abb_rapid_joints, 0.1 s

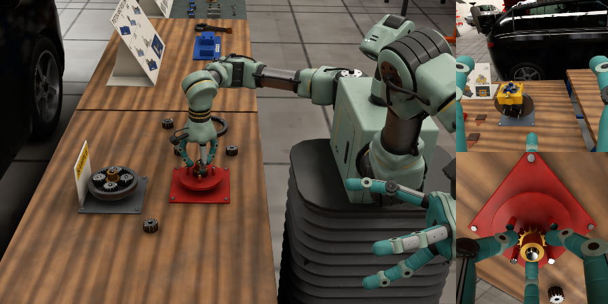R joints 85 32 -74 108 -138 131 -75, 465 -128 938, 0 0 -100, 22 -97 0, 38, tips 0 -27 146, 24 13 146, -24 13 146. L joints 167 19 69 108 30 143 114, 218 590 1301, 98 3 -19, 11 -89 44, 142, tips 0 82 147, 71 -41 147, -71 -41 147. Torso joints 303. Base. Camera 432 1140 1793, -3 -84 -54, -100 2 2
T_ROB_R: MoveAbsJ [85.0,31.7,-73.9,108.2,-137.7,130.8,-74.6], vmax, fine, tool0;
T_ROB_R: g_MoveTo 38.3;
T_ROB_R: Set_thumb [0.0,-27.4,145.5];
T_ROB_R: Set_index [23.5,13.3,145.8];
T_ROB_R: Set_middle [-23.5,13.2,146.0];
T_ROB_L: MoveAbsJ [166.5,18.6,69.2,108.3,30.5,142.6,113.8], vmax, fine, tool0;
T_ROB_L: g_MoveTo 142.1;
T_ROB_L: Set_thumb [0.0,82.0,146.6];
T_ROB_L: Set_index [71.1,-41.0,146.5];
T_ROB_L: Set_middle [-71.1,-41.1,146.5];
Set_torso [303.1];
Set_base [0.0,0.0,0.0];

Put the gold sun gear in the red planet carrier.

T_ROB_R: MoveAbsJ [85.2,31.7,-73.9,108.1,-137.6,130.9,-74.7], vmax, fine, tool0;
T_ROB_R: g_MoveTo 47.3;
T_ROB_R: Set_thumb [0.0,-32.4,146.8];
T_ROB_R: Set_index [27.5,16.3,146.8];
T_ROB_R: Set_middle [-27.5,15.6,146.0];
Set_base [-0.1,-0.1,0.0];
